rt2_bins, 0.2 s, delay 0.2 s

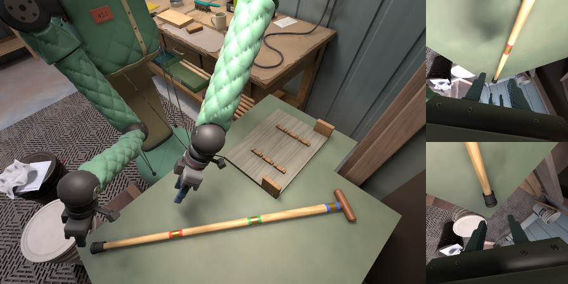R 626 -493 123, -2 -46 -89, 81 -53 26, 44. L 734 -213 162, -9 -61 -79, 80 -51 31, 46. Camera 1034 -270 752, -50 35 -80, 67 74 -9

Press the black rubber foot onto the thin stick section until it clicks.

0 128 128 129 128 128 128 154 128 128 128 128 128 128 149
